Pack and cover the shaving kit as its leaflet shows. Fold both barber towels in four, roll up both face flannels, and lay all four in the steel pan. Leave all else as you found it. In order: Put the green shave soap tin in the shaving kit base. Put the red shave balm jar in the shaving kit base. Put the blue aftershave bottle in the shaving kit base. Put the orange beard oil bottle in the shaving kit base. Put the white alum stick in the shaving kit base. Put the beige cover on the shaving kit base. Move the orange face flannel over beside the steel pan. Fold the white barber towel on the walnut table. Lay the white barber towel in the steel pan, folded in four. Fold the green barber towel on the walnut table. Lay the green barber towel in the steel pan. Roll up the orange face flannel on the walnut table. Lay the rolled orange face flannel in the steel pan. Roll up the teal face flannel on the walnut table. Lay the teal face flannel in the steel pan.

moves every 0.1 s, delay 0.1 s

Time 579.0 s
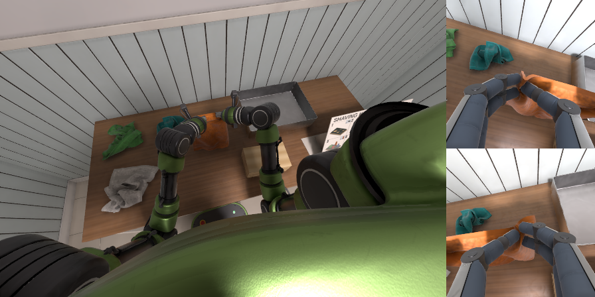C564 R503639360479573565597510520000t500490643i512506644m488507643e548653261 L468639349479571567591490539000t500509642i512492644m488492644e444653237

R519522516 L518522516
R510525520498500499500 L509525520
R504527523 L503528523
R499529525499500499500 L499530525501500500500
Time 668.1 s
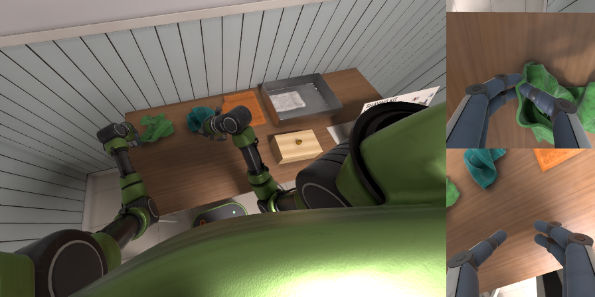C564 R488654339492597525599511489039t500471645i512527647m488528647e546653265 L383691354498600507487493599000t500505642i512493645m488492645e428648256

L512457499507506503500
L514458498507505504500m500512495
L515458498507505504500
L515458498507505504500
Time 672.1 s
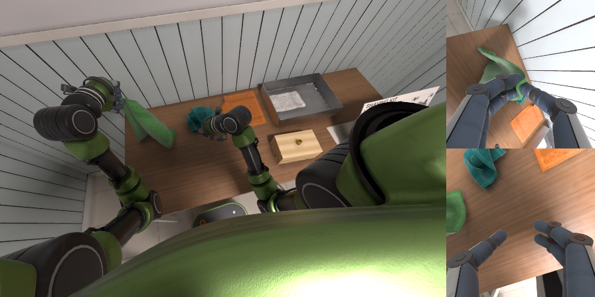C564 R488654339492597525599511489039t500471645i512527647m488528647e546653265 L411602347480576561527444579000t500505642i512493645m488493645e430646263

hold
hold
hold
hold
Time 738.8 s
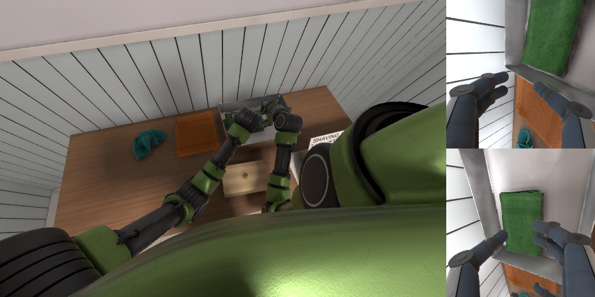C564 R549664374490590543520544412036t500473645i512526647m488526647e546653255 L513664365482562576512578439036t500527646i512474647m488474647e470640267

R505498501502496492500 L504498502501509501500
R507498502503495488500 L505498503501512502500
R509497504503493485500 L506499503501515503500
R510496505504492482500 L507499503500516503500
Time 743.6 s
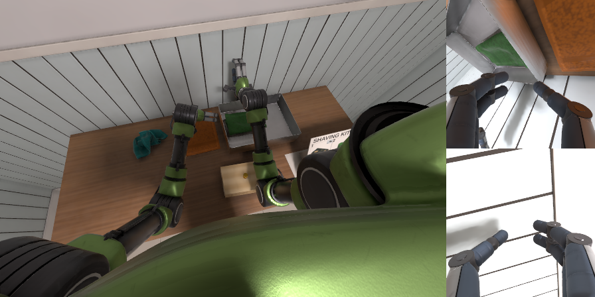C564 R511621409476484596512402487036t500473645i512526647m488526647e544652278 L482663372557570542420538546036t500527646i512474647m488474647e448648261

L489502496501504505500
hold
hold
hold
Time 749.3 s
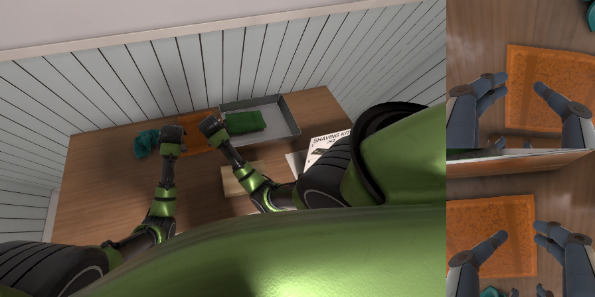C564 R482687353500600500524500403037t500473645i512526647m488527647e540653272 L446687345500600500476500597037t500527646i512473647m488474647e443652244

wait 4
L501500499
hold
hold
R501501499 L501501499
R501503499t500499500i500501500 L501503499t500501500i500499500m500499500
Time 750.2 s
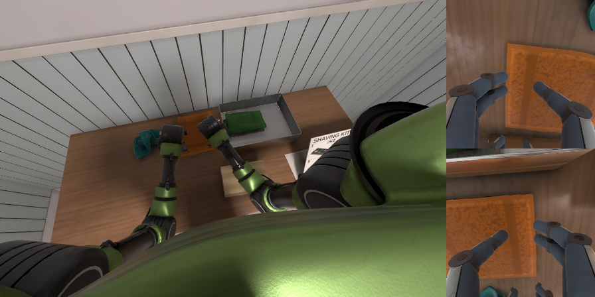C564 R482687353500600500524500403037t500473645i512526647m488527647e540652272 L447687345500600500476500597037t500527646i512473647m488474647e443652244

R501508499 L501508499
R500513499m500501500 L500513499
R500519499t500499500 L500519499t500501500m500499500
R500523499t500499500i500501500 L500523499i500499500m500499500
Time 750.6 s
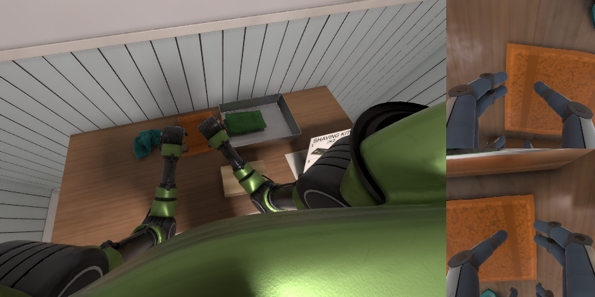C564 R482690353500600500524500403038t500472646i512527647m488527647e540653272 L447690345500600500476500597038t500528646i512473647m488473647e443652244

R500526499m500501500 L500526498
R500527499t500499500i500501500m500501500 L501527498t500501500m500499500
R500525499 L501525498
R500522499 L501522498
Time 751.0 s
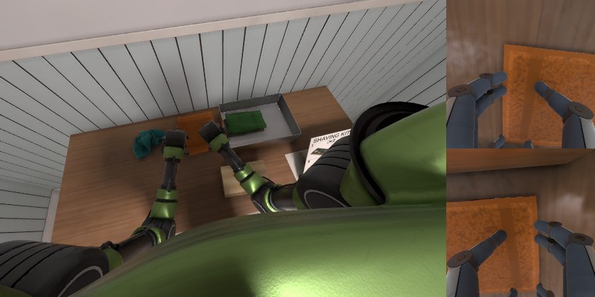C564 R482699353500600500524500403040t500471646i512528647m488528647e541653270 L447699345500600500476500597040t500529646i512472647m488472647e443652242

R500516499 L500516499
R501510499 L500510499
R500505499 L500505499
hold
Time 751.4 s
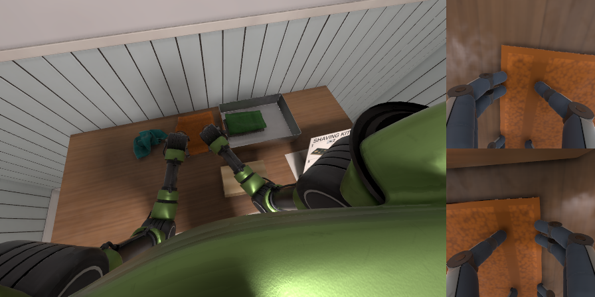C564 R482703353500600500524500403040t500471645i512528647m488528647e541653270 L447703345500600500476500597041t500529646i512472647m488472647e443653242

hold
hold
Rt500504499i500497499m500497499 Lt500496499i500503500m500502500
Rt500511497i500491498m500492498 Lt500490497i500508498m500507498
Rt500518495i500486497m500486497 Lt500484495i500512497m500512497
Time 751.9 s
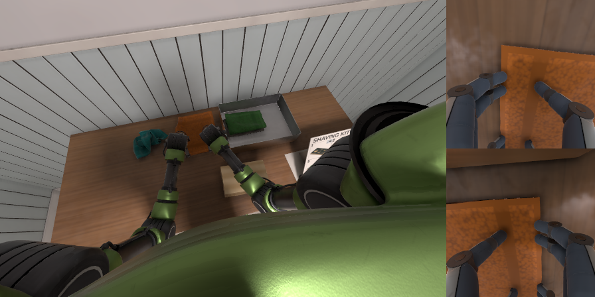C564 R481703354500600500524500403035t500474645i512526646m488526646e541653271 L447703345500600500476500597036t500526645i512474646m488473646e443653242

Rt500517495i500487497m500487497 Lt500485495i500512497m500512497
Rt500513496i500488497m500488497 Lt500487496i500511498m500512498
R501500499t500504500i500494500m500494500 Lt500495500i500506500m500506500
Ri500498501m500498501 Lt500499501i500502500m500502500
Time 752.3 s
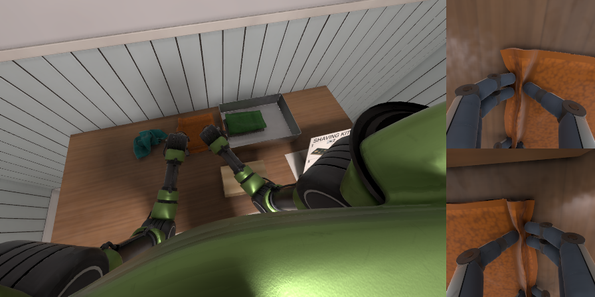C564 R482703353500600500524500403005t500490640i512512643m488512643e541653270 L447703344500600500476500597007t500511640i512486643m488486643e443653241

Rt500493503i500505502m500504502 Lt500506503i500496502m500496502
Rt500488504i500509503m500509503 Lt500511504i500492503m500492503
Rt500487504i500511503m500510503 Lt500512504i500491503m500491503
Rt500489503i500510502m500510502 Lt500511503i500491502m500491502
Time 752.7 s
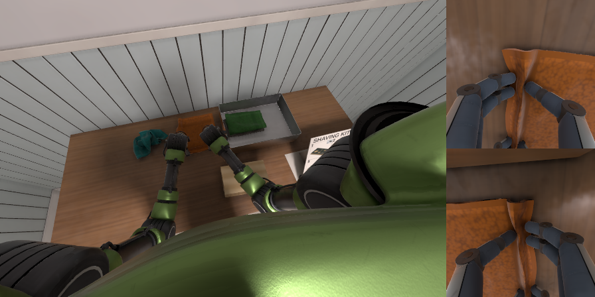C564 R482703353500600500524500403019t500481644i512517645m488517645e541653270 L447703345500600500476500597020t500519644i512482646m488482645e443653242

Rt500492502i500509502m500509502 Lt500508502i500492502m500492502
Ri500507501 Lt500507502i500493502m500493502
Rt500496501i500506501m500506501 Li500494501
Rt500503499i500498500m500499500 Lt500497500i500502500m500502500
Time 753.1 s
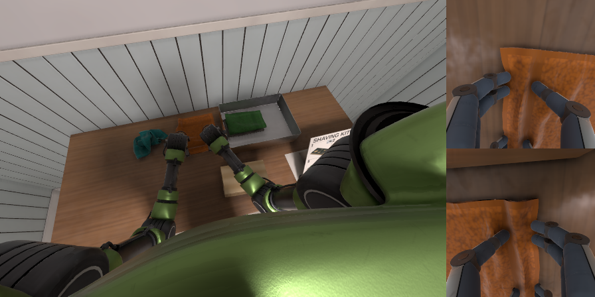C564 R482703354500600500524500403032t500474646i512524646m488524646e541653270 L447703345500600500476500597032t500526646i512476647m488476647e443653242

Rt500513496i500490498m500491498 Lt500487495i500510497m500509497
Rt500520492i500483495m500484495 Lt500479492i500517495m500516495
Rt500520492i500484495m500484495 Lt500480492i500517495m500516495
Rt500512496i500489497m500489497 Lt500490497i500509498m500509498
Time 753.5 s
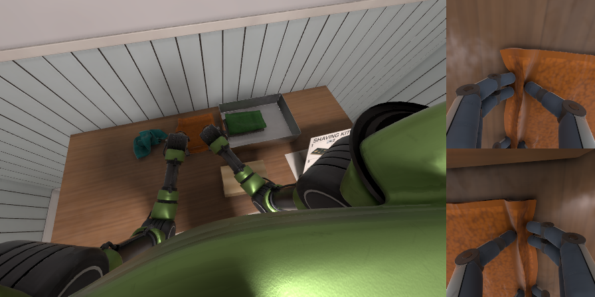C564 R482703353500600500524500403008t500489641i512514644m488514644e541653270 L447703345500600500476500597008t500511641i512487644m488486644e443652242

Rt500501501i500497500m500497500 Lt500499501i500502500m500502500
Rt500499502i500499501m500499501 Lt500501502i500501501m500501501
Rt500495503i500503502m500503502 Lt500505503i500497502m500497502
Rt500492505i500506503m500505503 Lt500508504i500494503m500495503
Rt500491504i500507502m500506502 Lt500509504i500493503m500494503
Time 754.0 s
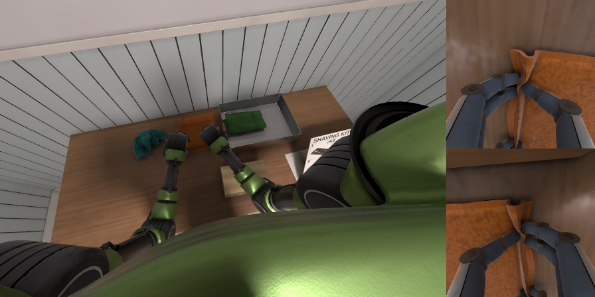C564 R482703353500600500524500403003t500491641i512510644m488511644e541653270 L447703344500600500476500597004t500510642i512489644m488489644e443653241

Rt500497502i500502501m500502501 Lt500505503i500496502m500496502
Rt500504498i500496499m500497499 Lt500503502
Rt500510496i500492498m500492498 Li500498501m500497501
Rt500511495i500491497m500491497 Lt500502501i500497501
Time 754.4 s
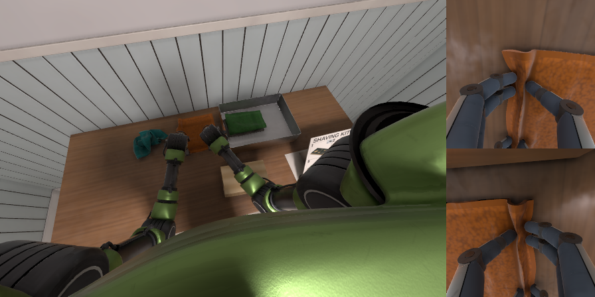C564 R482703353500600500524500403008t500487644i512512645m488513645e541653270 L447703345500600500476500597013t500516645i512486646m488486646e443653242

Rt500513494i500489496m500489496 Lt500497499i500502500m500501500
Rt500512495i500490496m500490496 Lt500489495i500508497m500508497
Rt500510496i500491497m500491497 Lt500482492i500514495m500514495
Rt500509497i500492498m500493498 L500502499t500484492i500513495m500513495
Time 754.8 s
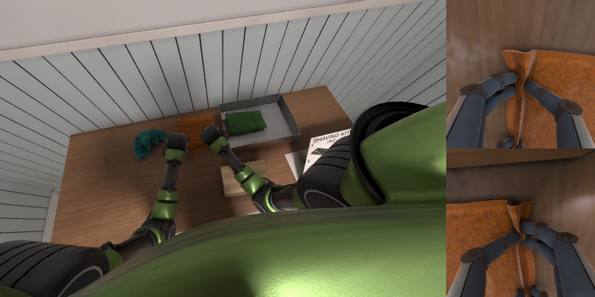C564 R482703353500600500524500403000t500492642i512508644m488509644e541653270 L447703345500600500476500597009t500513644i512487646m488487646e443653242

Rt500512494i500490496m500490496 Lt500487494i500511496m500511496
Rt500513494i500489496m500489496 Lt500487494i500511496m500511496
Ri500488495
Rm500489495
Rt500514493 Li500511495m500511495
Rm500489495
R500501499
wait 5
R500498500 L500499499
R500495500 L500495500
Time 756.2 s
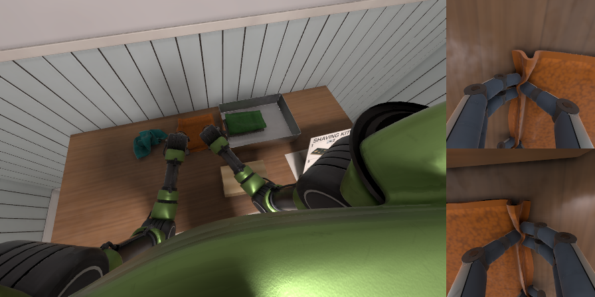C564 R482703353500600500524500403000t500492642i512508644m488508644e541653270 L447703345500600500476500597000t500508642i512492645m488491644e443653242

R500486500 L500486500
R500476500 L500476501
R500465501 L500465501
R500457501 L500457501
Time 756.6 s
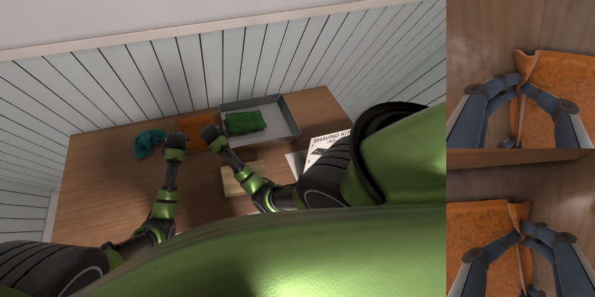C564 R482699353500600500524500403000t500492642i512508645m488508644e541653270 L447699345500600500476500597000t500507642i512492645m488491644e443652242

R499453502500499500500 L499453501500499500500
R499450502 L499450501
R499450502500498500500 L499449501500498500500
R500450501500498500500 L500449500
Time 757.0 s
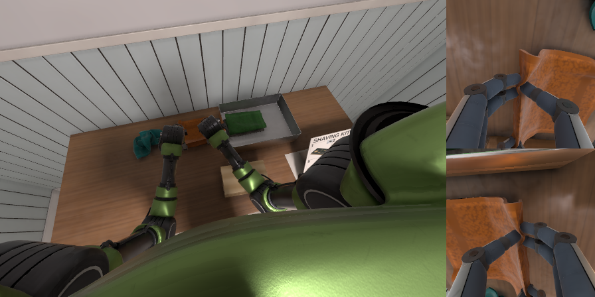C564 R481685354500600500524500403000t500492642i512508645m488508644e538652274 L446684345500600500475500597000t500507642i512492645m488491644e444652246

R500450499501498500500 L501450497500498500500
R501450496501498500500 L502450494501498500500
R502449494502498500500 L502450491
R502450491502498501500 L503450489502498501500
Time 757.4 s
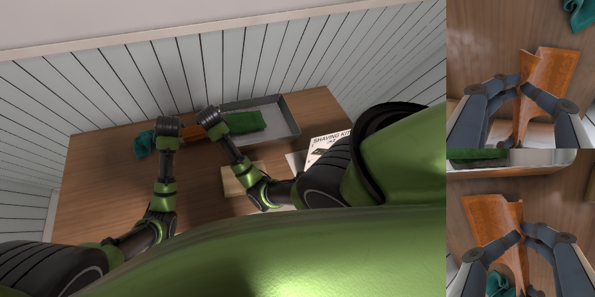C564 R481669354500600501527501404000t500492642i512508645m488508644e535651277 L447669345500600501473499596000t500507642i512492645m488491644e444651250

R503451490 L503451488502498501500
R503452490502498501500 L504452487502498501500
R503456490 L503456488502499501500
R502462491502499500500 L503462490502499501500
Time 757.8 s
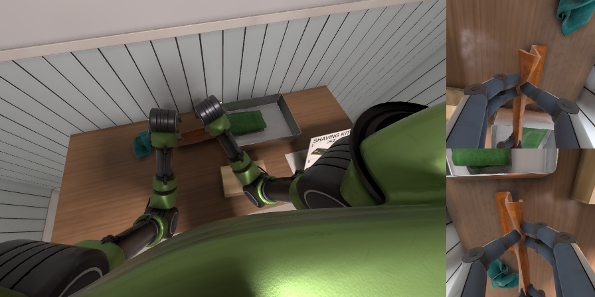C564 R482656352499600503528503404000t500492642i512508645m488508644e533651280 L447655342499600503472497596000t500507642i512492645m488491644e445650253

R502472493501499500500 L502472492i500511495
R501481495 L502481495
hold
L500495498
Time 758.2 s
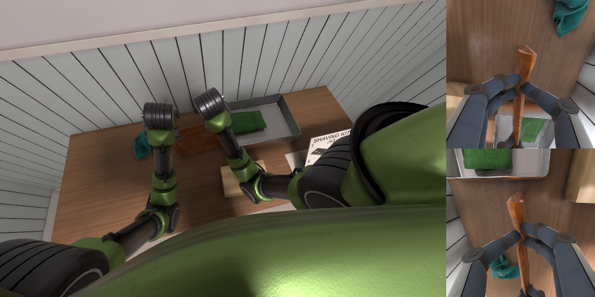C564 R482646350498600505529505405000t500492642i512508645m488508644e530649283 L448645339498600505471495596000t500507642i512492644m488491644e446649257

hold
hold
hold
hold
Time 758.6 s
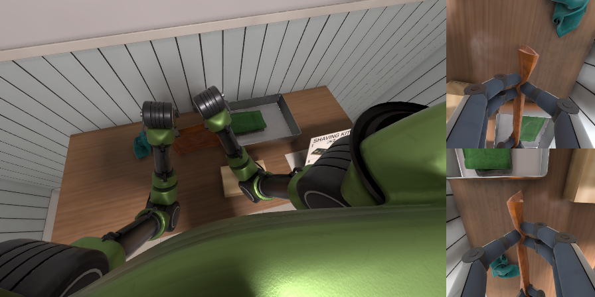C564 R482644350498600505529505405000t500492642i512508645m488508644e529649283 L448644339498600505471495596000t500507642i512492644m488491644e446649257

R501497499 L501497499
R501490499e500491500 L501490499e500491500
R501481499e500482500 L501481499e500482500
R500474499e500474500 L500474499e500474500
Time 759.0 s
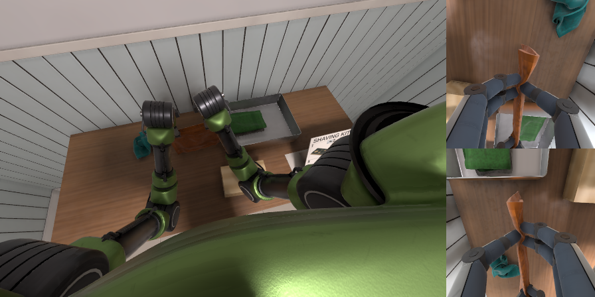C564 R483644350498600505529505405000t500492642i512508645m488508644e529649283 L448644339498600505471495596000t500507642i512492644m488491644e446649258

R500473499e501472499 L500473498e499472499
R500478498e501477499 L500478498e499477499
R500486499
hold
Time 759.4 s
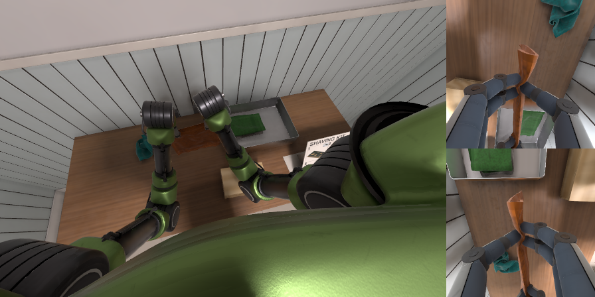C564 R482644350498600505529505405000t500492642i512508645m488508644e529649283 L448644339498600505471495596000t500507642i512492644m488491644e446649258

hold
hold
hold
R501499498
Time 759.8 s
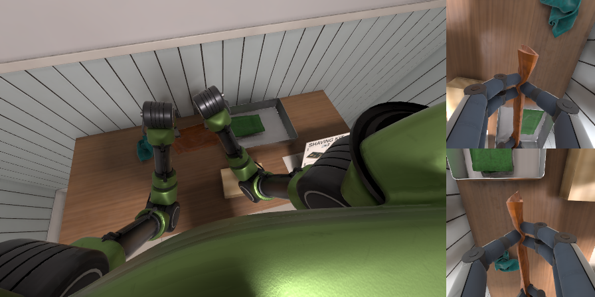C564 R482645350498600504529505405000t500492642i512508645m488508644e529649283 L448645339498600505471495596000t500507642i512492644m488491644e446649257

hold
hold
B497506500
B491516500
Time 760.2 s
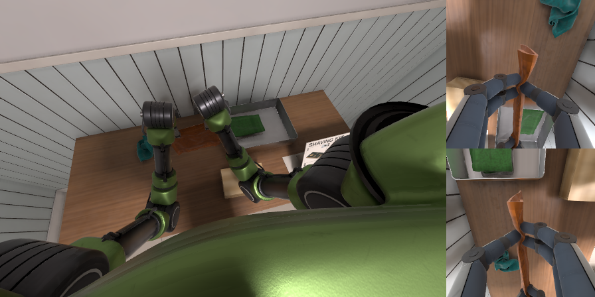C564 R483644350498600505529505405000t500492642i512508645m488508644e529649283 L448644339498600505471495596000t500507642i512492644m488491644e445649257

B485528499
B480538499
B475547499
B471552499
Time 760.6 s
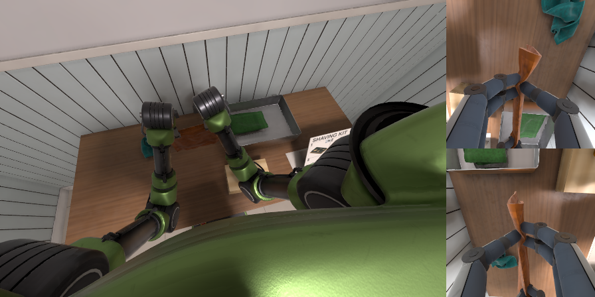C565 R482645348498600504530505405000t500492642i512508645m488508644e526649279 L447644338498600505471495596000t500507642i512492644m488491644e442649253

B470555499
B471554499
B473551499
B476545499
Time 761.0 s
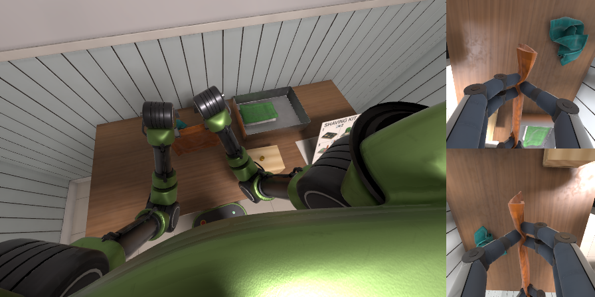C564 R483644350499600505529505405000t500492642i512508645m488508644e528649282 L448644339498600505471495596000t500507642i512492644m488491644e445649256

B480537500
B486526500
B493514500
hold
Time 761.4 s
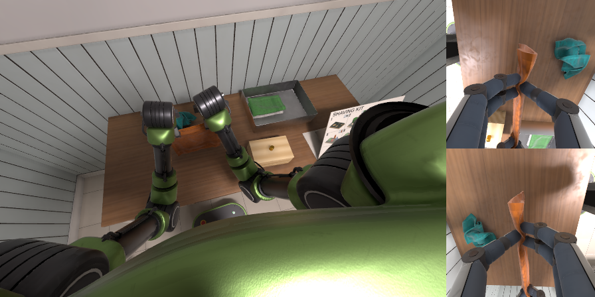C564 R483644350499600505529505405000t500492642i512508645m488508644e531649285 L449644340499600505471495596000t500507642i512492644m488491644e448649259

hold
hold
hold
hold
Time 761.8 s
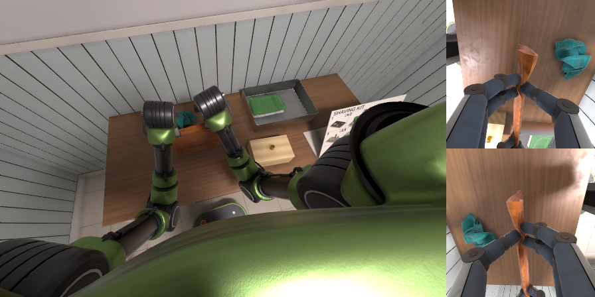C565 R483645350498600504529505405000t500492642i512508645m488508644e529649282 L448645339498600504471495596000t500507642i512492644m488491644e445649257

hold
hold
hold
hold
